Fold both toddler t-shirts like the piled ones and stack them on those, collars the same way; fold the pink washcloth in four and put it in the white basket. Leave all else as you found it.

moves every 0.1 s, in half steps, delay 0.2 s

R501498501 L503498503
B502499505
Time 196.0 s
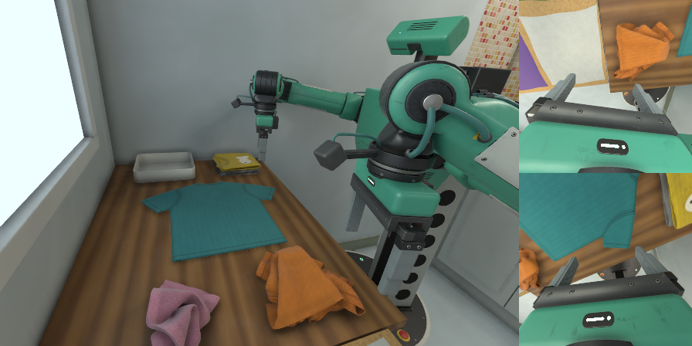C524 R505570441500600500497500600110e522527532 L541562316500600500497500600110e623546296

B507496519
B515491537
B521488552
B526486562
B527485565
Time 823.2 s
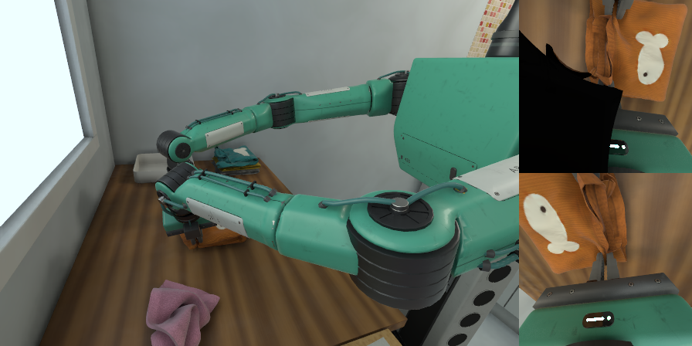C524 R456608403513599510407516468007e519537458 L467611376503593538595486528005e541543301

R500504503499500504505
R500502500499500504500
R499500499499500504506
R496500499
R496500499499500501506
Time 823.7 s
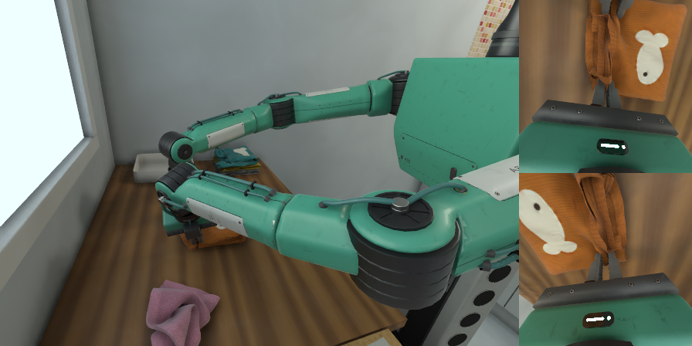C524 R456609404510599509406513468018e519538460 L467611376503593538595486528005e541543301

R496500499
R496498499500500503506
R496498499
R496498499500500503506
R496498499
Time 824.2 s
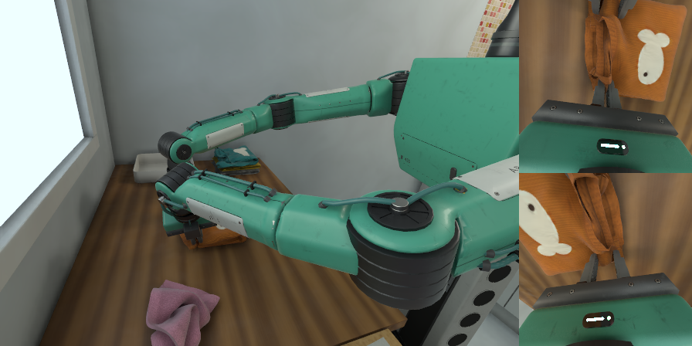C524 R454609403508599509406511467030e519538458 L467611376503593538595486528005e541543301

R497498497500500500500
R497500497501500496500
R501500499504500490500
R503500500504500487500
R503500500504502487500
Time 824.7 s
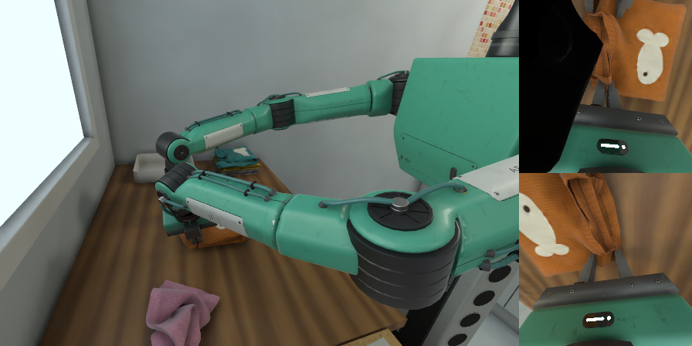C524 R453610403511599510406514468036e519538454 L467611376503593538595486528005e541543301

hold
hold
hold
hold
hold
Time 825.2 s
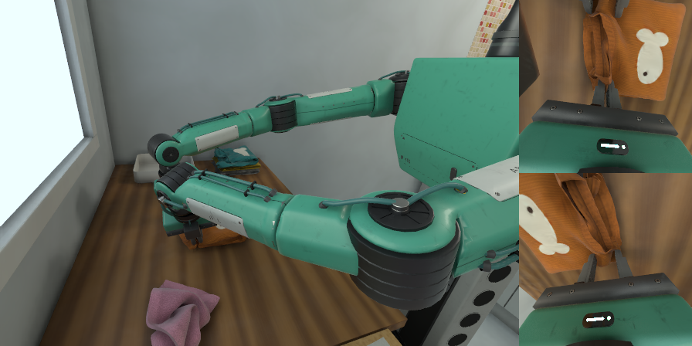C524 R453610403517598512407520469036e519538448 L467611376503593538595486528005e541543301

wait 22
R504502501
R504504501
R504504501
R504504501
R504506501
hold
hold
hold
hold
hold
hold
hold
hold
hold
hold
R506506503501500499496
R507506501500498500500
R508504503499498499496
R508504503500500497500
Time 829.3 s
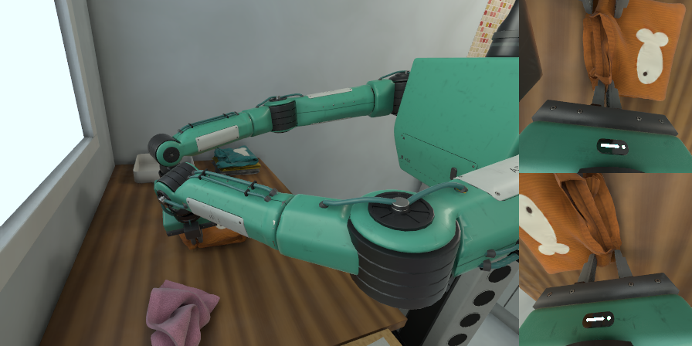C524 R453610403517598512407520469032e519538449 L467611376503593538595486528005e541543301

R508504503503500494497
R508504503503500494500
R508504503501500496496
R510506504
R510504504501500499496
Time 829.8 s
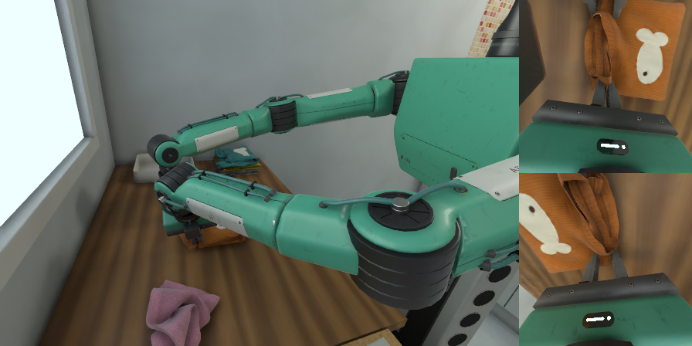C524 R453610403520597512408522468022e519538447 L467611375503593538595486528005e541543301

hold
R508504503501500499495
R508506503
R508504503500500500496
R508504503
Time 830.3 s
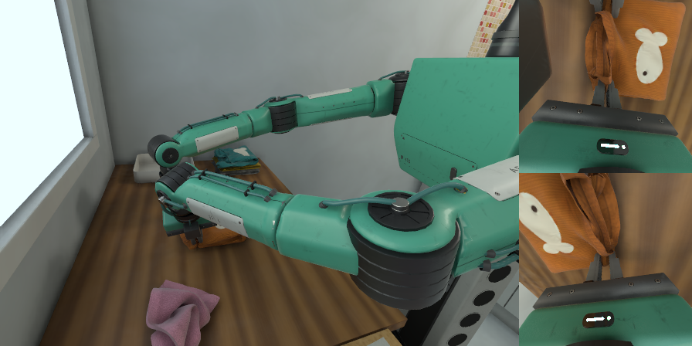C524 R454610403520597513408523468015e519539448 L467611376503593538595486528005e541543301

R510504504500500500496
hold
R508506503500500500497
R508506503
R508504503
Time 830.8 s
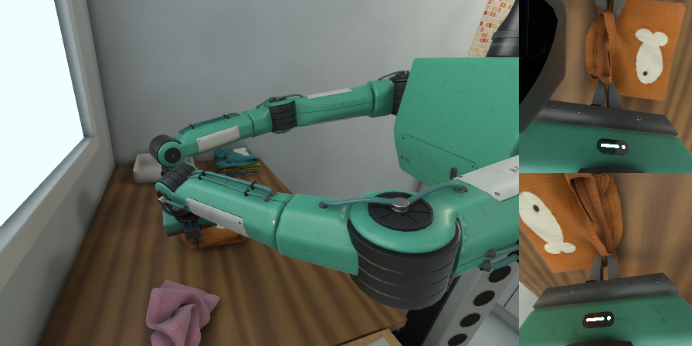C524 R455610404520597512408523468007e519539450 L467611376503593538595486528005e541543301

R508506503
R508506503
hold
hold
hold
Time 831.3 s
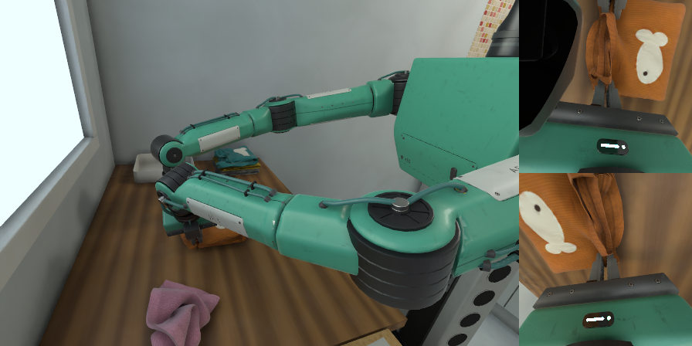C524 R456610404520597512408523468007e519539451 L467611376503593538595486528005e541543301

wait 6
R506500503501500501500 L503496500499500499500
R506494503500500503500 L503492500500502497500
R507488504499500504500 L504486501501502496500
R507482504499500504500 L504482501501502496500
R507478501500500503500 L506478503501502496500
R507474501501500501500 L506476503
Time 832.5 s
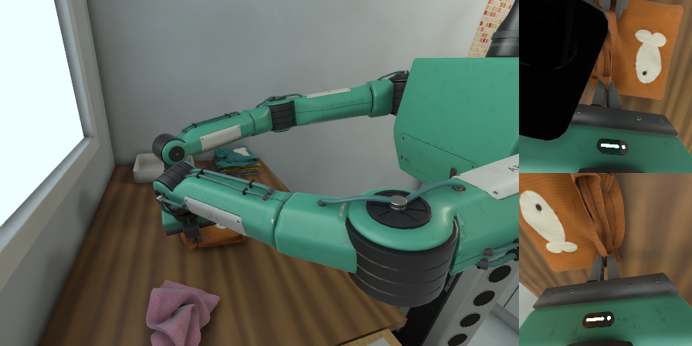C524 R456609404518598512407521468007e519538455 L467609376505592538595483527005e540542302

R508472503 L508474503501502499500
R508472503503500500500 L511474503501502499500
R508476503 L511476503503500497500
R508480503 L507478501e497488500
R507488501501500499500 L504486501
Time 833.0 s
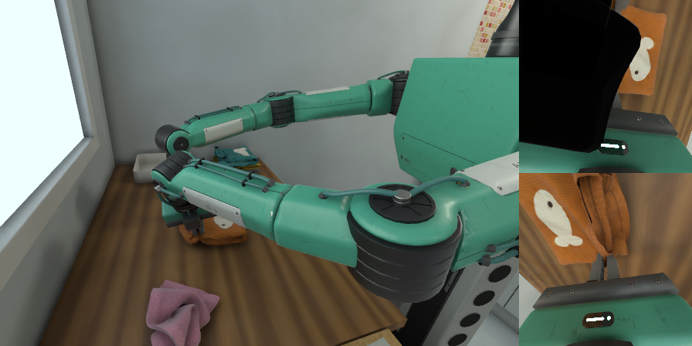C524 R458602405517598513407521469007e519536458 L469603376508592539595480525005e540540301

R504494501
hold
hold
hold
hold
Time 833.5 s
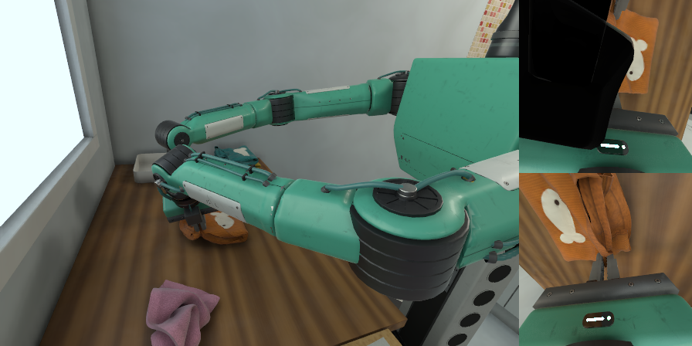C524 R458600405518597514407521469007e519535459 L469601377509591540595480526005e540539300

hold
R504498501
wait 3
R504500501494500500500 L501502499
R504504501490500501500 L501506499500500503500
R504510504486500500500 L500510500
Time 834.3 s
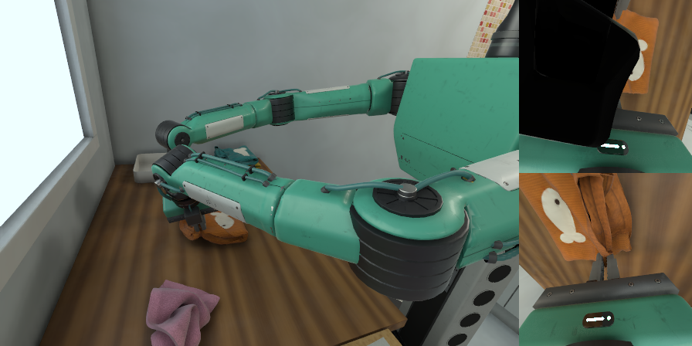C524 R459601405518598513407521468007e519535460 L469601377509591540595480526005e540539300

R506512503484500498500 L499512499499500501500
R504512504482500498500 L499516499497498503500
R504512501482502498500 L499516499
R506512503483502500500 L499516499499498504500
R506512500483500500500 L497516497
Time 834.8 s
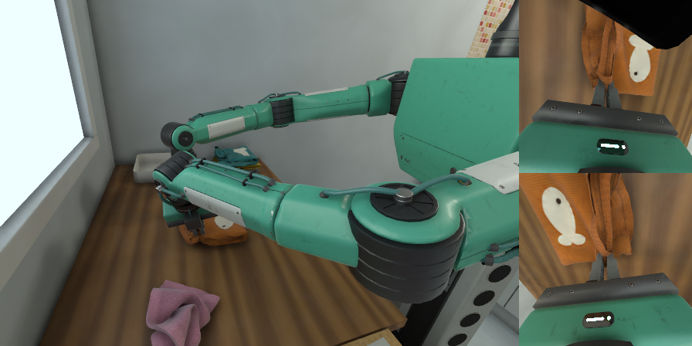C524 R459604406519598499407517466007e520539467 L468605376506592538595482527005e540540301

R504512501486500500500 L500516497
R506512500490500499500 L499514499499500501500
R504510499490500499500 L499512499499500504500
R503508500493500499500 L500508497
R504504501496500499500 L501504499
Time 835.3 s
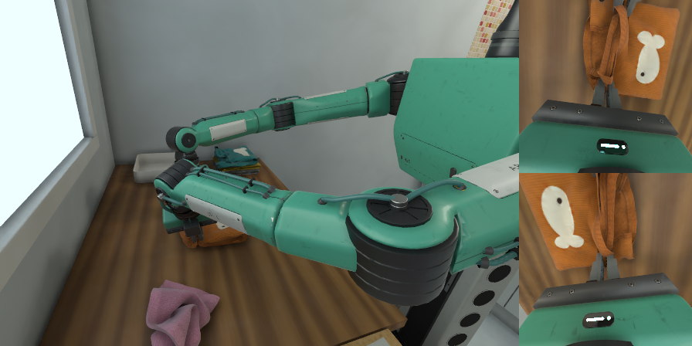C524 R460608406519597486407513465007e522543471 L467610376504593538595485527005e540542302

hold
R503500500
hold
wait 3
R501502501500500503500e499496496
R501504501499502504507
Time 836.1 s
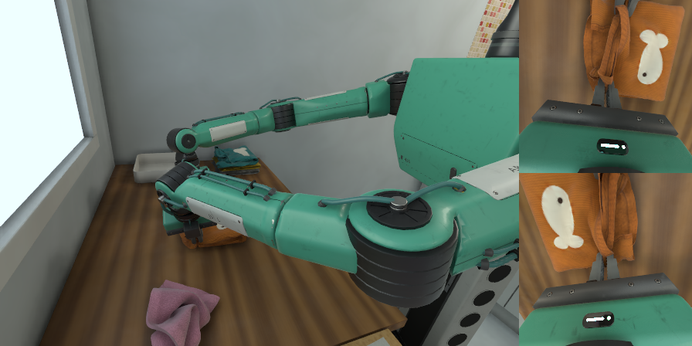C524 R460608406520597485408513464007e523544472 L467610376503593538595486527005e540543302

R500502500499504504500
R497502497499504504508
R493498496500504506500
R493498496500506506508
R492498497499506504500
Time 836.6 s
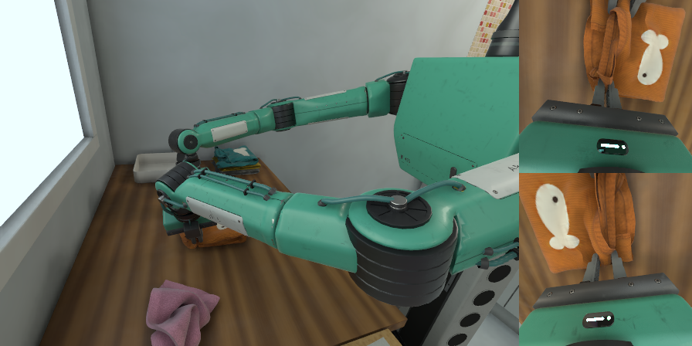C524 R459609406516597484406510467022e523544473 L467610376503593538595486527005e540543302

R493498499499506501508
R493498499499506501500
R494498497500506503507
R494498497500504503500
R494498497500504503507
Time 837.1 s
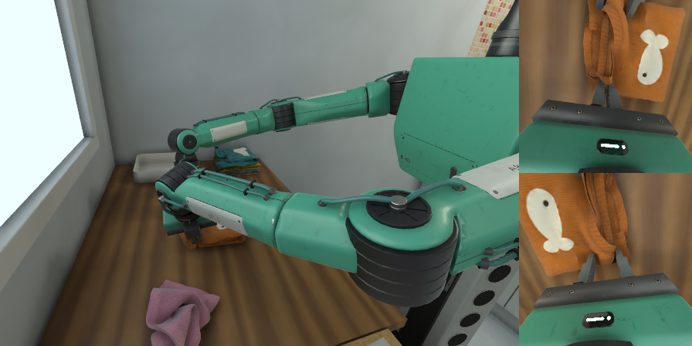C524 R456609406512598482404507473045e523544473 L467610376503593538595486527005e540543302

R493498499
R496498499
R499500499501500496500
R500500500503498492500
R501500499501498490500
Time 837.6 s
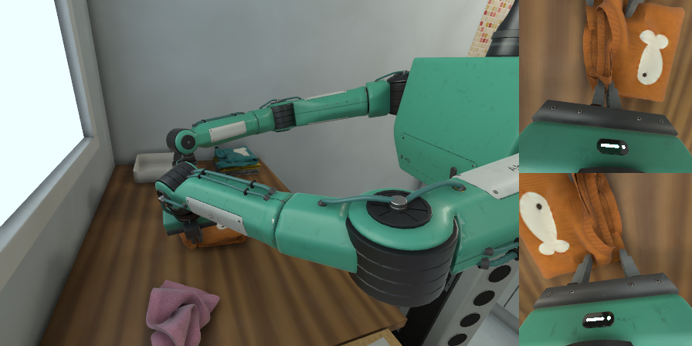C524 R454609405512598482404507474052e522544470 L467610376503593538595486527005e540543302

R503500497501498493500
R504500499501498496500
hold
R503498500
hold
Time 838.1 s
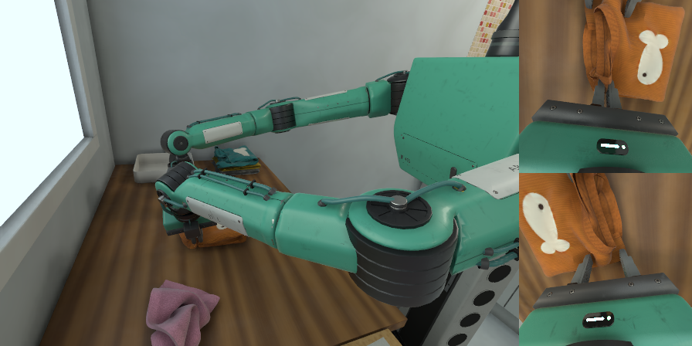C524 R454610405518597484405513472052e522543466 L467610376503593538595486527005e540543302

hold
hold
R503500500
R503502500
R504504499
R504506499
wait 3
R506508500
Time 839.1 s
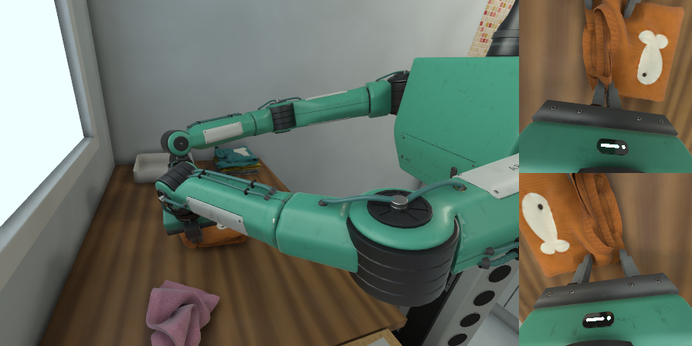C524 R454610405518597484405513472052e522543466 L467610376503593538595486527005e540543302

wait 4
R504506499
hold
R506506500500500497495
R507506501500498497500
R508506500500496497495
R510506501
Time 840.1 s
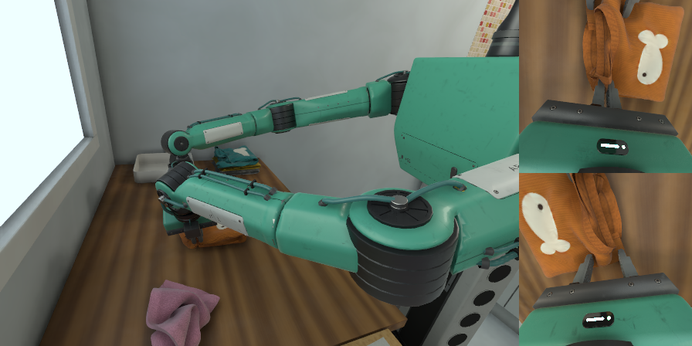C524 R454610405518597483405513472047e522544466 L467610376503593538595486527005e540543302

R510506501500500497495
R510506501501500496500
R510506501501498496496
R510506501501498496500
R510506501501500496495
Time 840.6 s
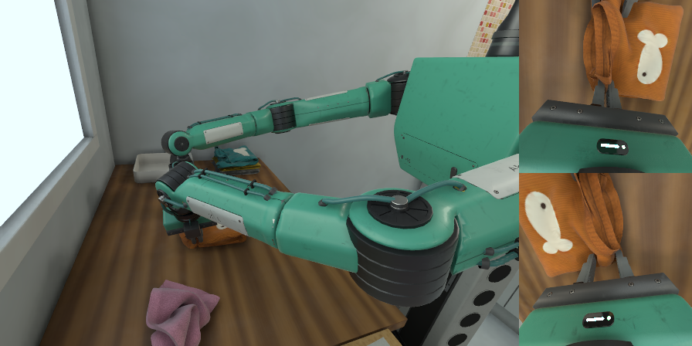C524 R456610405519597484405514471034e522544466 L467610376503593538595486527005e540543302

R510506501501500493500
R510506501501498493495
R510506501501498493500
R510506501501500493496
R510506501503500494500
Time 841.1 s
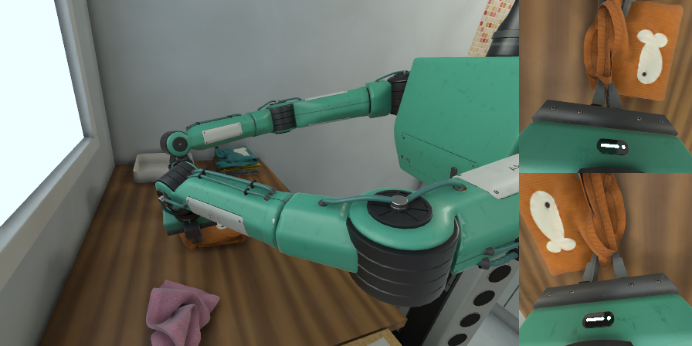C524 R457610406523596485406518470025e521544464 L467610376503593538595486527005e540543302

R510506501501498496495
R510506501
R510506501501500499495
R510506501
R510506501501500499495
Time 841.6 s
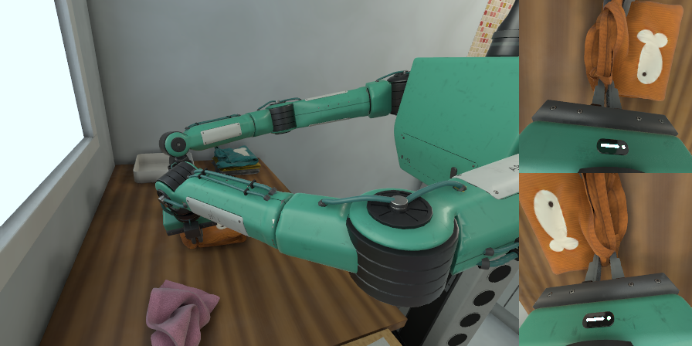C524 R458610406526596486407520470014e521544464 L467610376503593538595486527005e540543302

R510506501
R510506501499500499496
R510506501
R510506501
hold
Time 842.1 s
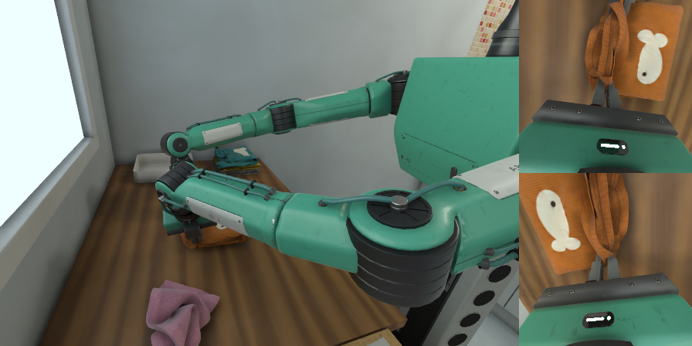C524 R459610406526595485407521470009e522544465 L467610376503593538595486527005e540543302

R507506501
R507506501
hold
hold
hold
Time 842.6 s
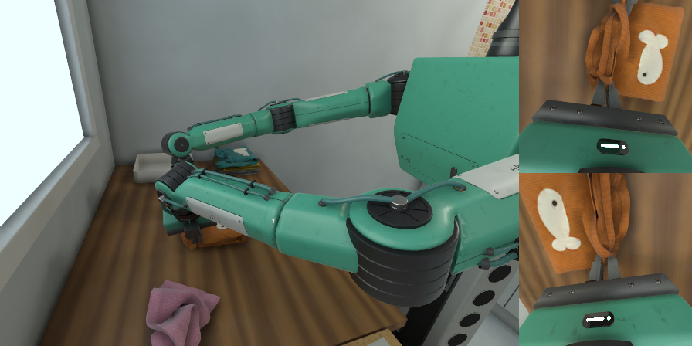C524 R459610406526595485407521470009e522544466 L467610376503593538595486527005e540543302

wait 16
R506502500503498500500 L503496500499500499500
R507496501504494501500 L503490500500500497500
R507488501504492504500 L504484501500500497500
R507480501506492506500 L507480501501500496500
R508474503507494504500 L508476503
R508470503508496503500 L510472501503500497500
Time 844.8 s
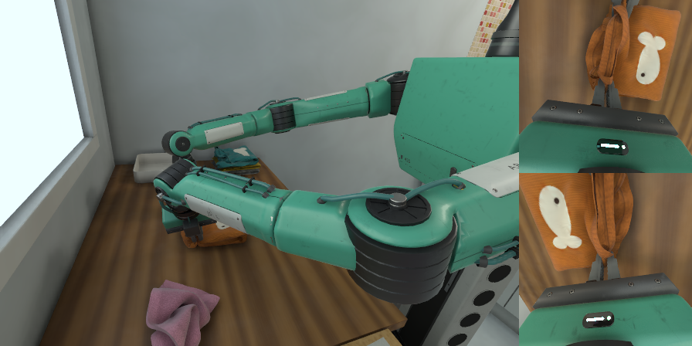C524 R460608407524597490408520466008e522543467 L468607376506592538595483527005e540542302

R511466503508496503500 L511468503
R513464504510498504500 L513466504504498499500
R514464506510498501500 L514466506
R514466506510498501500 L517466506503500500500e500484489
R513468504507498501500 L517468506503500500500
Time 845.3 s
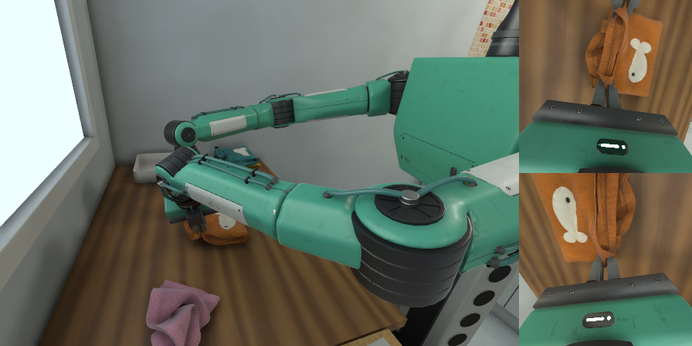C524 R463599408522598499409521465008e521539470 L470599378507591540594481527005e540539299

R513474504507500501500 L514472503
R508484503 L510484504
L504492501
hold
hold
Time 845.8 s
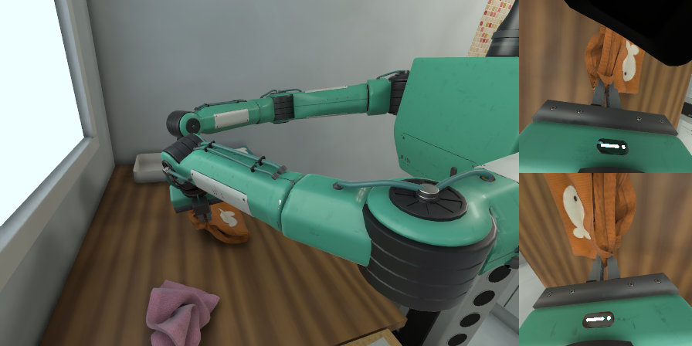C524 R465595409521598503409521466008e521536471 L472595378507591541594481527005e541536296

hold
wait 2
R507484501501498501500 L508486503501498501500
R513470504504496501500 L517474506503498500500
R517458509507496501500 L521462507504498501500
R521456510507496501500 L524458510506498500500
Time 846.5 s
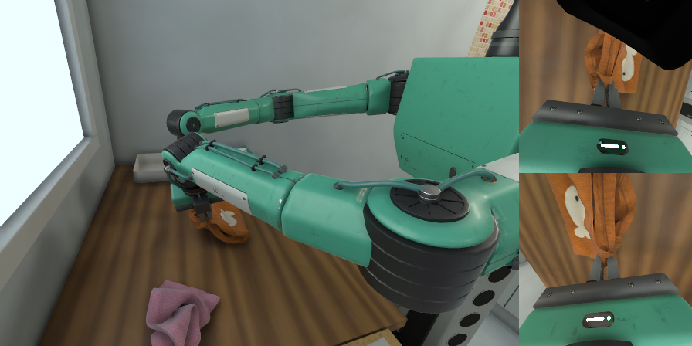C524 R465592409521598505409521465008e521535472 L474593379506591542594481528005e541536294

R523454511508496503500e498474513 L527456513506498500500
R525452514508496503500e497470514 L532454516504496499500
R527450516510494501500e500472514 L534452517504496501500
R530448519511492503500e501462518 L537452520504494501500
R532450521510492504500e503448525 L541452524506492503500
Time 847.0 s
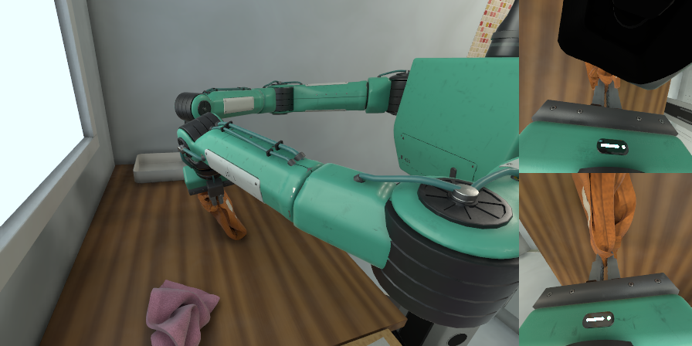C524 R472579413518597514410522462008e521528477 L481580383504589546593480530005e542533289

R535452524508490506500e503444525 L546454527506490503500
R535452527508490506500e507446530 L548452531506490503500
R535454530508490506500e508442528 L546452533506488503500e500492494
R534458531508488506500e511442526 L546458533506488503500e500480494
R531460528508488506500e510454521 L544460533504488504500
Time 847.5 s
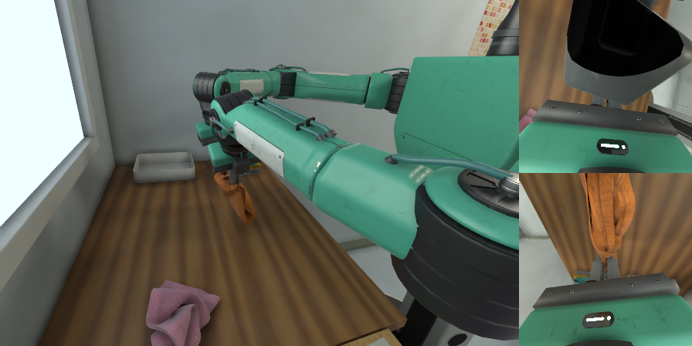C524 R480569419511597522412520456008e522513486 L492570390497587550591481537005e544528285

R528462526507488504500e511456520 L539462531504488504500
R525466526504488504500e514458523 L537470531504486504500
R520468523503488506500e515462524 L532470530503486506500
R517472523503488506500 L530472527503488506500
R515476521503488503500 L525476526504488504500
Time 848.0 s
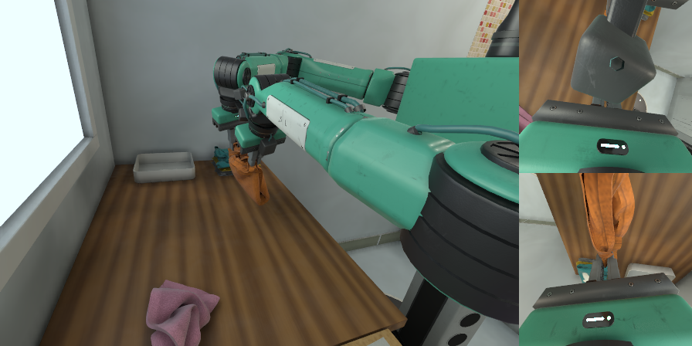C524 R487559426502596528417518447008e526501493 L502560399487584552586484548005e543522284

R514478520503490503500 L524478524503490503500
R513482516503492503500 L521482521503490503500
R510484513503492503500 L517484517501492504500
hold
L504496501
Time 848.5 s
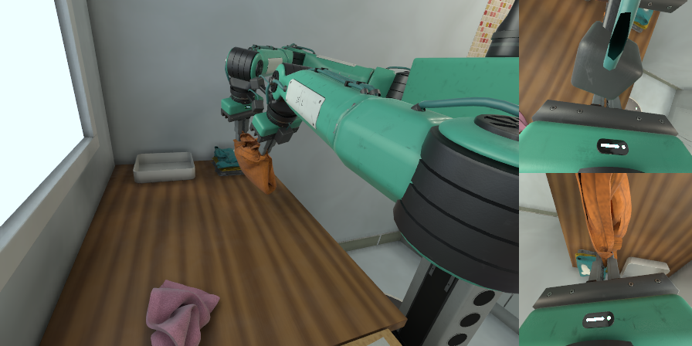C524 R489555431498595530421517441008e529498499 L507556405480583553582485555005e542519286

R501498499
L503498500
hold
hold
hold
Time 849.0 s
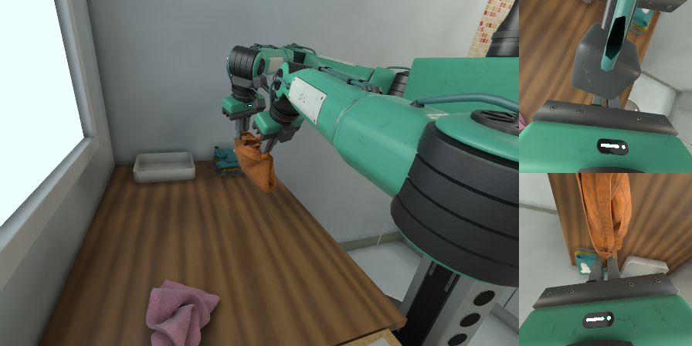C524 R489554431497595531421517441008e529498499 L507555405479583553582486555005e542518287

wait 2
B500500498
L503498497500498500500 B501498488
B501496473
B502493457
R503500506499500501500 B503491445
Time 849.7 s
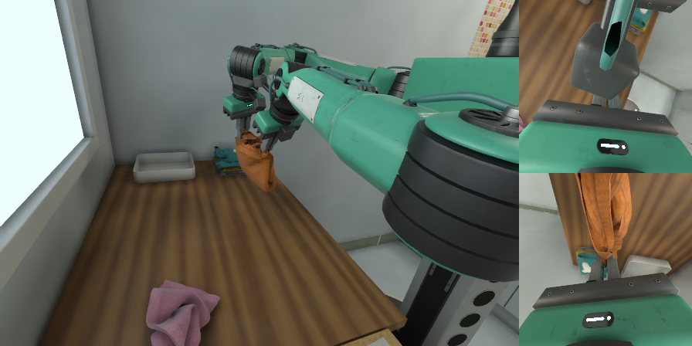C524 R491554439499595531418517445008e533498504 L507555413482582554585485551005e538518291

B504490435
B503489430
B503488427
B503489430
B503491438
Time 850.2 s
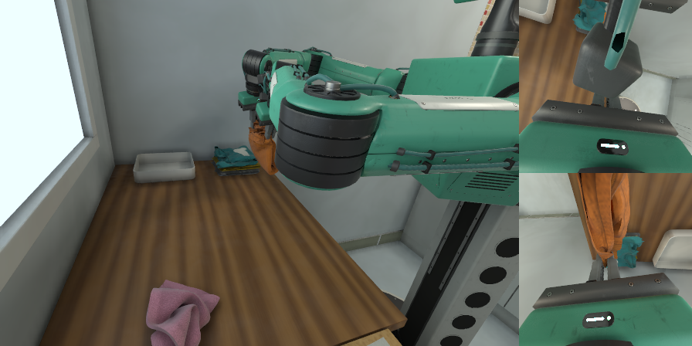C524 R503554477505595530408517464008e560498531 L513555447494583556594485532005e515518323

B503492449
R500496494 B502494463
B501496478
hold
hold
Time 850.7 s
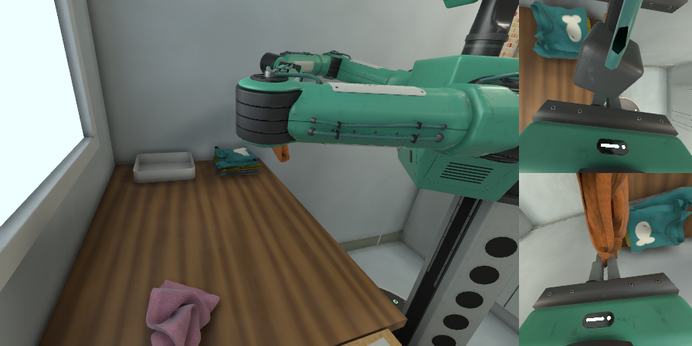C524 R517554503510595528404516479008e583498547 L522555472503583556598486516005e504518349

hold
L501498499
hold
hold
hold
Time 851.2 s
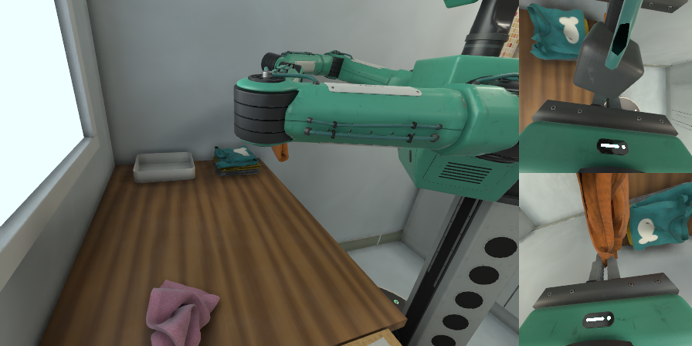C524 R517554503510595529403516480008e583498547 L522555472503583556598486516005e504518349

hold
hold
hold
hold
hold
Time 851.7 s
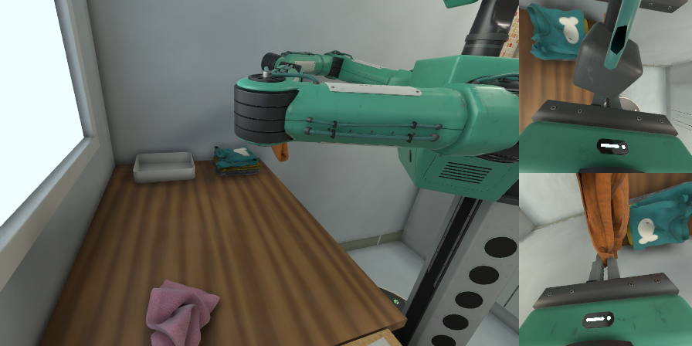C524 R517554503510595529403516480008e583498547 L522555471503583556598486516005e504518349

hold
hold
hold
R500498500 L500498500
R494498506503500500500 L494500506503500500500
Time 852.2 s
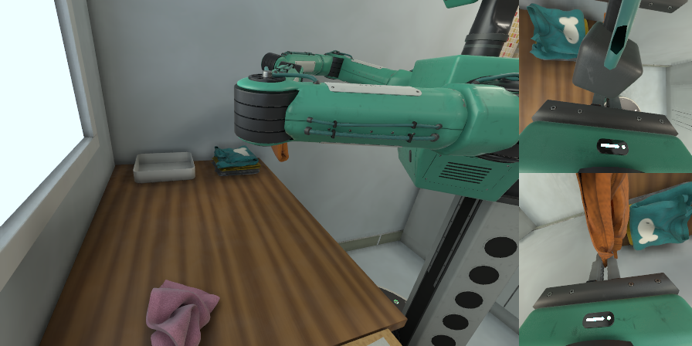C524 R517554503510595529403516480008e583498547 L522555471503583556598486516005e504518349

R486500514506498500500 L489500514506500500500
R479502521506498500500 L481502521506498500500
R476504524508498500500 L479504527507498501500
R474504528508498500500 L477504531508498500500
R473504532510498501500 L476504532510498501500
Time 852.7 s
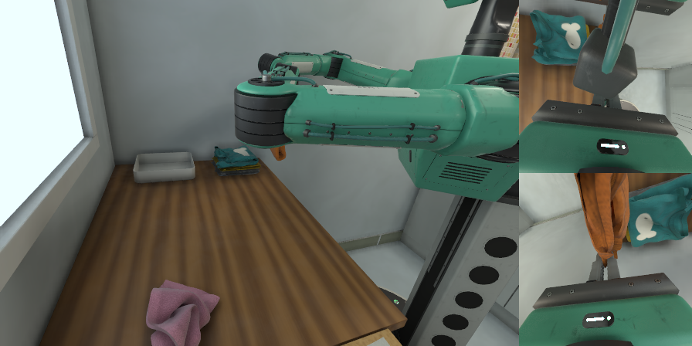C524 R512555508510594534404518479008e581498546 L518556477502580560598485516005e504520352

R471504534510498501500 L476504535510498501500
R473506535511496500500 L477508537511498500500
R474508537511498497500 L477508537511500497500
R477508537513500496500 L480508537511502497500
R479508535511502494500 L483506537511504497500
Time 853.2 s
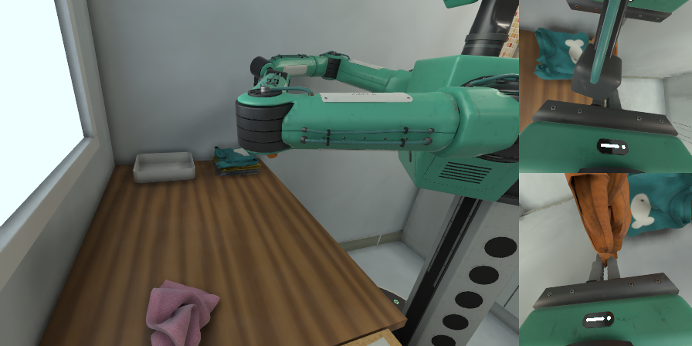C524 R505557516510591541404520479008e578499544 L512558486502575566597483516005e504526357

R481508532510502493500 L484508532511504494500
R483508531510502493500e479500481 L486506531510504493500e506522523
R486506528510500493500 L488508528509504494500e506518523
R489504525510500496500 L491506525509504497500
R493504521507502496500 L494506520509504497500
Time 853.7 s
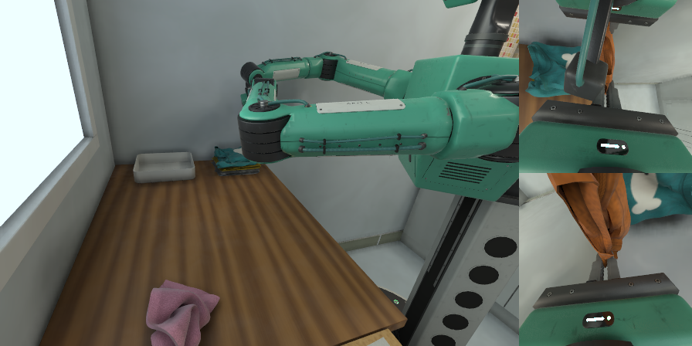C524 R500560526516585550406529482008e574499540 L507561496509568572597477510005e506531363

R497502511 L497502511
R500500500503500500500
hold
hold
hold
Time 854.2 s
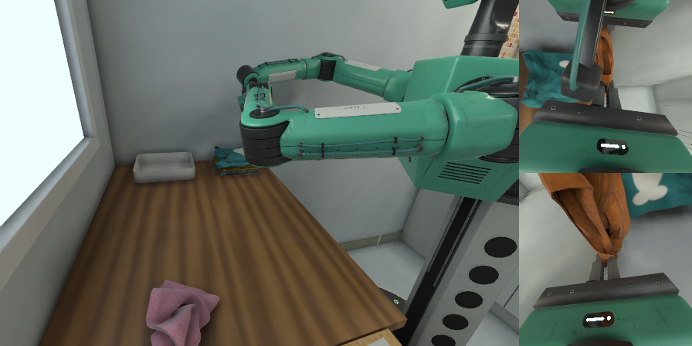C524 R499561528518584552406530484008e573500539 L506562498510566574597476508005e507534365

R501498499
hold
R500498500
L503496497
hold
hold
